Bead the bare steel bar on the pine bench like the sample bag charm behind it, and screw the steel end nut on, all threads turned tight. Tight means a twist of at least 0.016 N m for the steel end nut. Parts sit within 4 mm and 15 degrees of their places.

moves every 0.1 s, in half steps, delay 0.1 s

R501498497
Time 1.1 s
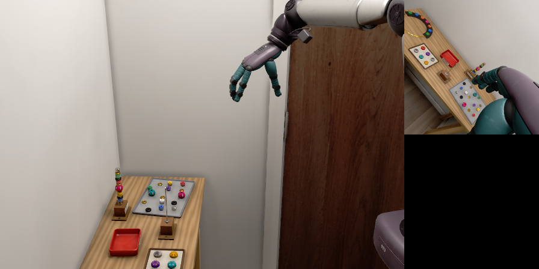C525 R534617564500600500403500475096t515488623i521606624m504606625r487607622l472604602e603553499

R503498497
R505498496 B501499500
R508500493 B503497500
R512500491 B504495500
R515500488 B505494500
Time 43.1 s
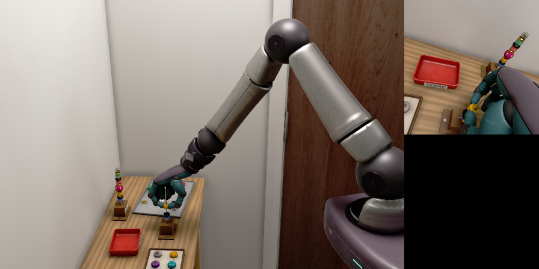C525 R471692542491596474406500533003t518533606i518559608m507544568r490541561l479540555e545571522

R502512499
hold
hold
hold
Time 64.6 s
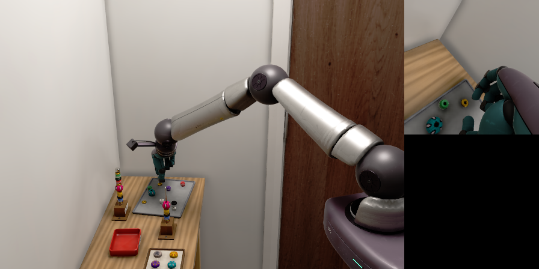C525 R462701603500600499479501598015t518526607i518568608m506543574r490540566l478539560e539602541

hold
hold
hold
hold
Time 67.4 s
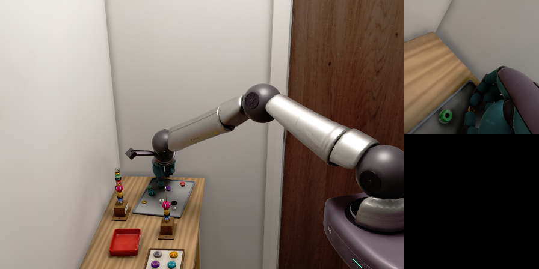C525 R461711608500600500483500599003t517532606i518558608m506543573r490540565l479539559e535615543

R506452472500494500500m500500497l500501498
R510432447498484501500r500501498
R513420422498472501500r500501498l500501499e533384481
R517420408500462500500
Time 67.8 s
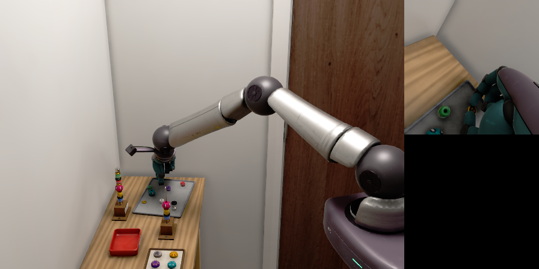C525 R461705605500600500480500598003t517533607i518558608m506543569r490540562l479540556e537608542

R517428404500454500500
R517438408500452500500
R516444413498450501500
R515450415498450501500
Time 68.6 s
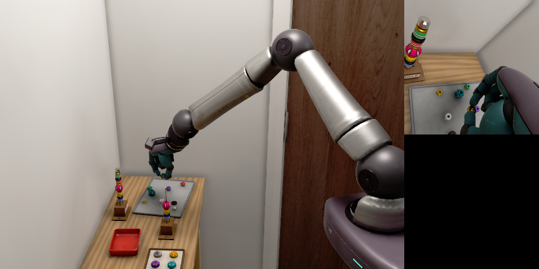C525 R466686577500600500435499576003t518533607i518558608m506543569r490541561l479540555e552579536

R516450413498450501500
R517450408500450500500
R517450399500450500500
R516448391500452500500
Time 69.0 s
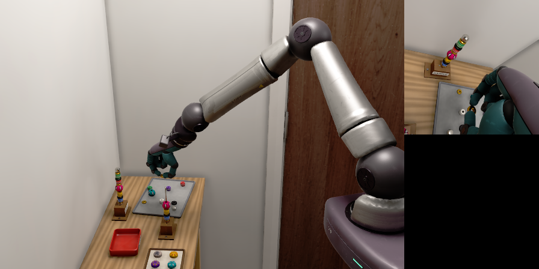C525 R468678564500600500416500555003t518533607i518558608m506543569r490541561l479540555e562573537

R516454396500462500500
R515466411497476499500
R511480438
R508492465
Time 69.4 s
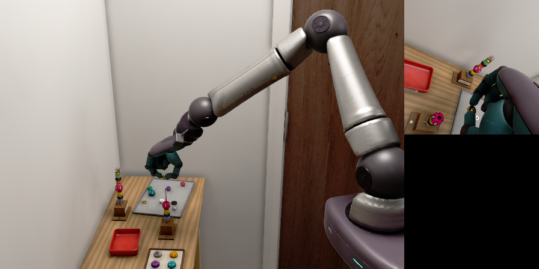C525 R470671547500600500406499535003t518533607i518558608m506543569r490541561l479540555e570569536

R503496486500498500500
hold
hold
hold
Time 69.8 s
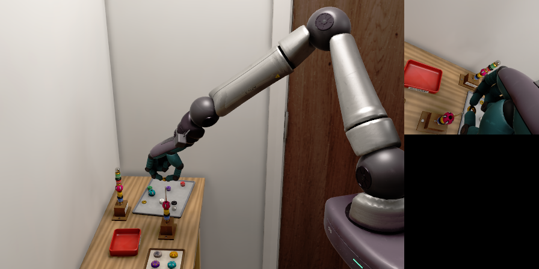C525 R471670543500600500405500533003t518533607i518558608m506543569r490541561l479540555e570567535

R503510497
R502518495e484498491
R502524495
R500522496
R501520497
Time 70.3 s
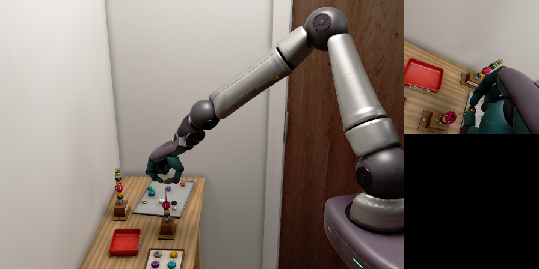C525 R471672543500600500405500533003t518533607i518558608m506543569r490541561l479540555e569567534

R502518499
R501520497498500501500
R502526499496500501500
R503540501493500503500
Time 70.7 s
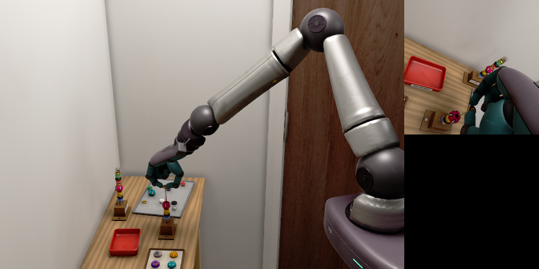C525 R471676543500600500405500533003t518533607i518558608m506543569r490541561l479540555e566568533

R503550501487500505500
R503552501487500505500
R502542499
R504526499495500504500
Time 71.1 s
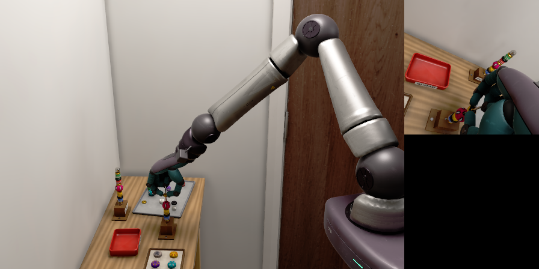C525 R471683543498600494405500533003t518533607i518558608m506543569r490541561l479540555e564572537

R503512497
hold
hold
hold
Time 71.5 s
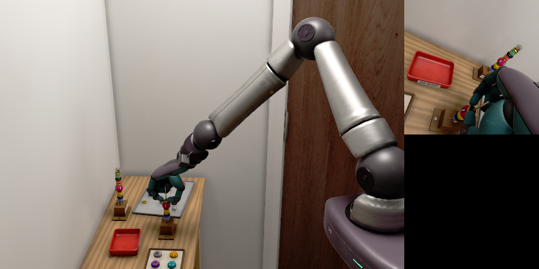C525 R471686543497600492405500533003t518533607i518558608m506543569r490541561l479540555e563574538

R502498499m500500499
Rt500501500i500499500m500500499
Rt500499500i500501500m500500501
Rt500496500i500503500m500500501
Rt500494501i499506500
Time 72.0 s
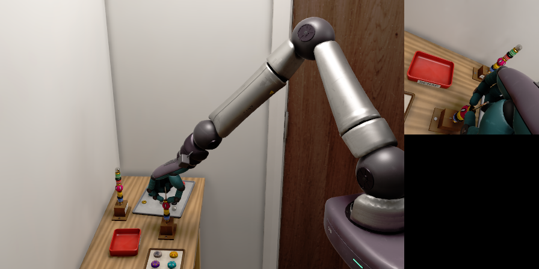C525 R471686543497600492405500533003t517533607i518558608m507543569r490541561l479540555e563574538

Rt500496500i499507500m500500502r500500502l500500502
Ri499505499m500500503r500499503
Rt500501499m500500504r500499504
R503498501r500500502l500500502
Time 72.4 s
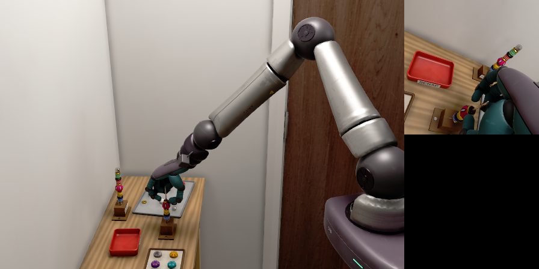C525 R471686543497600492405500533011t517528607i517565608m507543571r490540563l478540557e563574538

R506498515r500500502
R512500536500502500500m500500501
R517506568499506498500
R520514599501514497500l500499501
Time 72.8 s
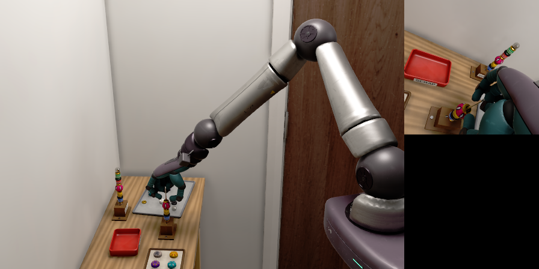C525 R471687546497600492406500533011t517529606i517566608m507543574r490540565l478540558e565575540

R523522624503522497500e523540538
R523528635506528498500
R523532641507534497500l501500500
R522534642507538497500
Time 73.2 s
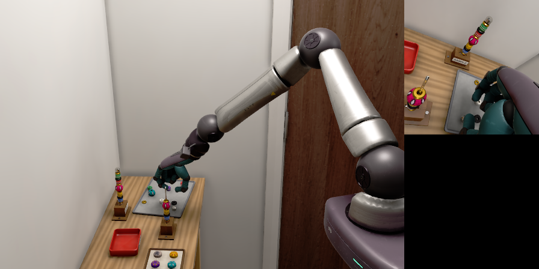C525 R475690565498600493410501544011t517529606i517566608m507543574r490540566l478539559e569582547

R520536642507538495500
R520536642507538495500
R520538638507534497500
R518540628507528497500
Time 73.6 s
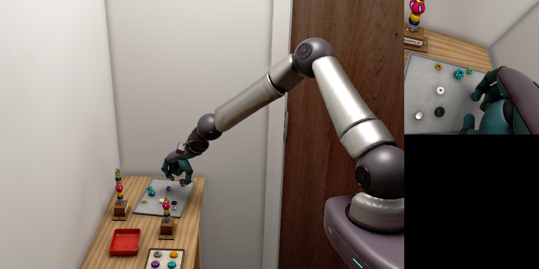C525 R477696589499600497421501562011t517529606i517566608m507543574r490540566l479539559e567589550

R516536603506518498500
R511530575504510499500
R508518544
hold
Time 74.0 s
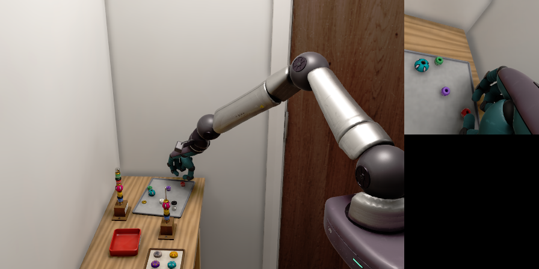C525 R479702605500600499428501569011t517529606i517566608m507543574r490540566l479539559e566599555

hold
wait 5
R501498497
hold
hold
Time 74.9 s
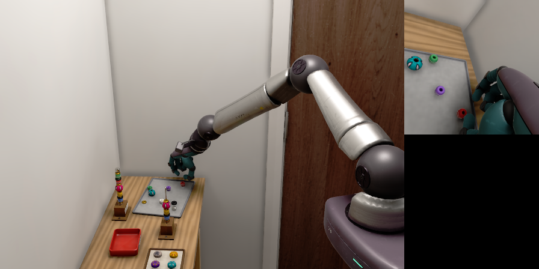C525 R480703607500600500428500570011t517529606i517566608m507543574r490540566l479539559e566601556

R501508497
R501518497e489506498
R500530496
R500534496
R501532497
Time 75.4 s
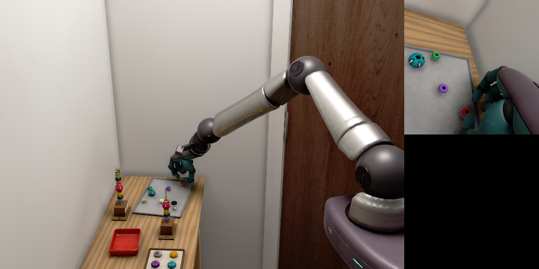C525 R480706606500600500428500570011t517529606i517566608m507543574r490540566l479539559e565602556

R504524499
R502514499
hold
hold
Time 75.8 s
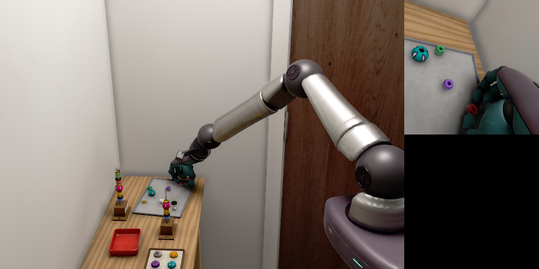C525 R480710606500600500428500570011t517529606i517566608m507543574r490540566l479539559e563604556

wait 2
Rt500505500i501495500
hold
Ri501495500
Ri500495500
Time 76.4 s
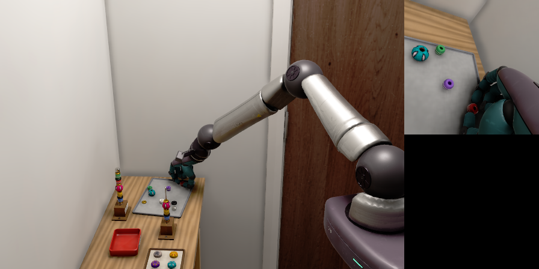C525 R480711606500600500428500570006t517532606i518562608m507543574r490540566l479539559e563604556

Ri500495500
Rt500498499i500499499
R502490495t500499499m500500498r500501498l500500498
R500476489t500503499i500497499m500500497r500500497
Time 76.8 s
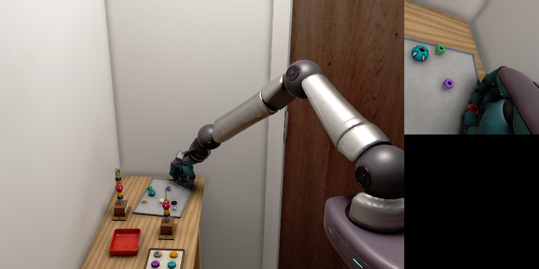C525 R480711606500600500428500570004t517532607i518559608m507543574r490540566l479539559e563604556

R498454473500498500500m500500497l500500497
R493432447500494500500m500500497r500500497
R489418421500488500500l500501498
R487412398500482500500i501497498m500501498
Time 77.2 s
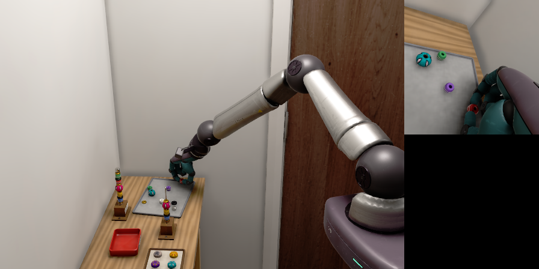C525 R479705603500600500428500569003t517533606i518559608m507543571r490540562l479539556e564599554

R484414384500476500500r499501499
R483418376500470500500e519422461
R484422373500468500500
R483424372500466500500
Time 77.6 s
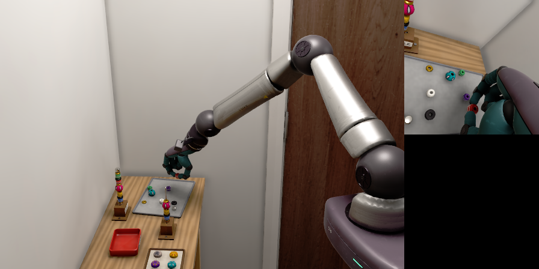C525 R477691586500600500420500560003t517533607i519559608m507544569r490541561l478540555e566585548

R483426370498468501500
R482428368498468501500
R483432370498472501500
R484436373499476498500
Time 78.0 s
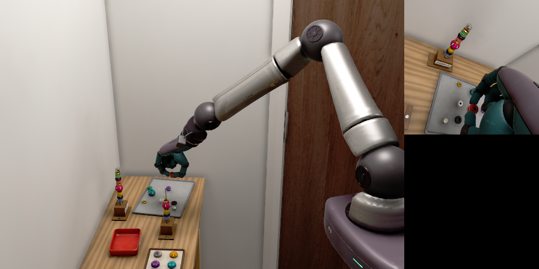C525 R474680566500600500410500545003t517533607i519559608m507544569r490541561l478540555e570575542

R485448388499482498500
R489464410500488500500e492466462
R494480438e490474467
hold
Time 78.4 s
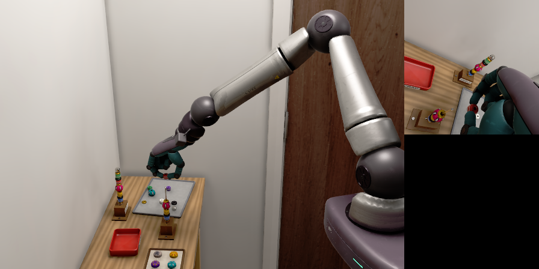C525 R471671547500600500406500534003t517533607i519559608m507544569r490541561l478540555e571569536

hold
hold
R501498497
hold
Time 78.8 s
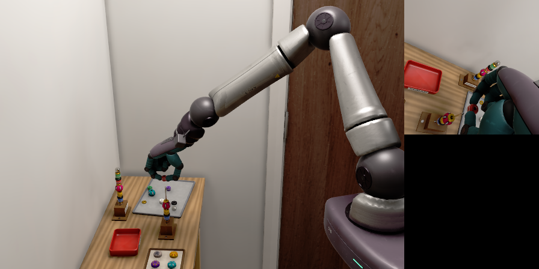C525 R471670543500600500406500533003t517533607i519559608m507544569r490541561l478540555e570567534

R501500497
R503510497502500499500
R503520497504500500500
R503524497
R504522499
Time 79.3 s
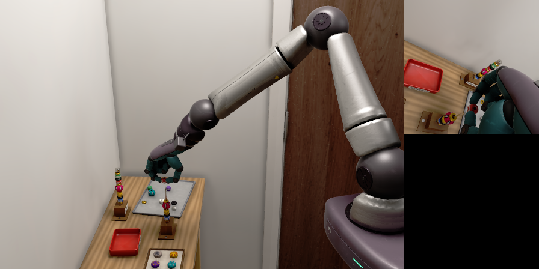C525 R471672543500600501406500533003t517533607i519559608m507544569r490541561l478540555e569567533

R504518499
R504518499
R504524499
R502532499498500501500
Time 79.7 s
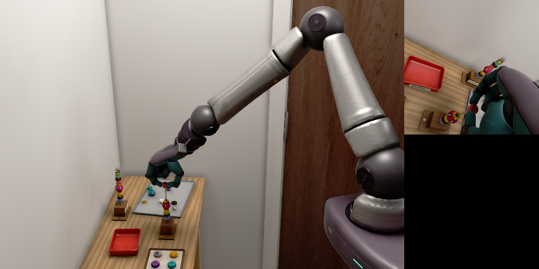C525 R471675543500600502406499533003t517533607i519559608m507544569r490541561l478540555e566566532

R502540499491500504500
R502542499484500504500
R503538501482500505500
R503530501486500503500
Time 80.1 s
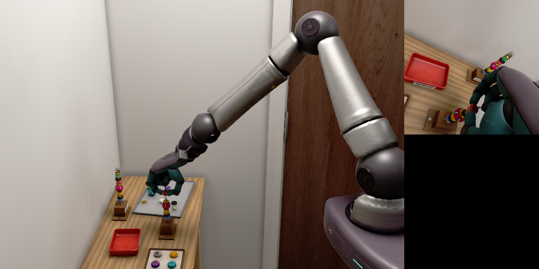C525 R471682543499600497406500533003t517533607i519559608m507544569r490541561l478540555e564569534

R503518501
hold
hold
hold
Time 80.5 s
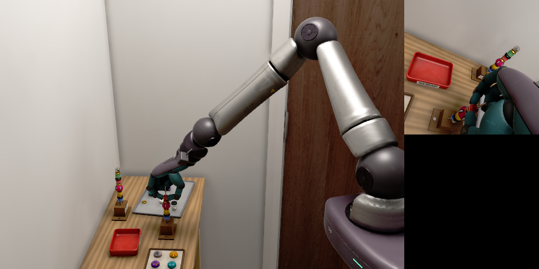C525 R471685543498600492406500533003t517533607i519559608m507544569r490541561l478540555e564574539

Rt501502499
hold
hold
Rt501501499i500498499
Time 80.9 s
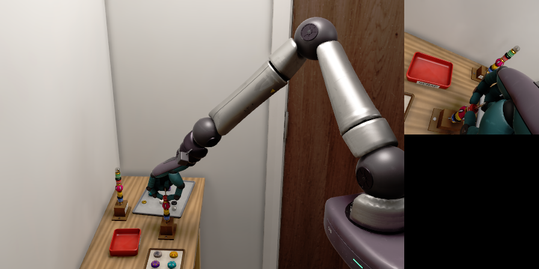C525 R471685543498600492406500533003t518533607i519559608m507544569r490541561l478540555e564574539

Rt500501500i500499500
Rt500499500i500501500
Rt499496501i500503500
Rt499494500i499505499
